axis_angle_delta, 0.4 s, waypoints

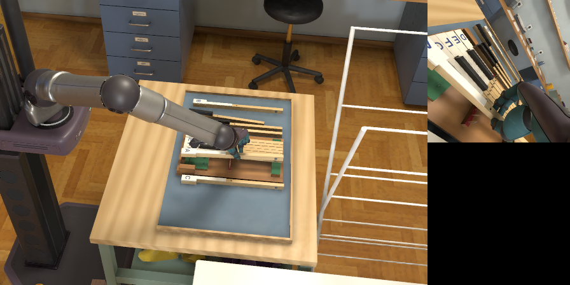R 648 65 84, 33 4 -94, -3 100 3, 7, tips 14 34 123, 23 56 124, 6 57 125, -10 43 56, -22 42 51. Base. Camera 685 -1218 1456, -6 69 -72, 99 11 2

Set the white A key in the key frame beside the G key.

position: 0.0 0.0 -0.9; rotation: 0.27 -0.96 0.01 0.7; gripper: 0.0; thumb: 0.1 1.6 -0.6; index: -0.1 -0.8 -0.3; middle: 0.0 -0.8 -0.4; ring: 0.0 0.0 0.0; little: 0.1 -0.1 0.0
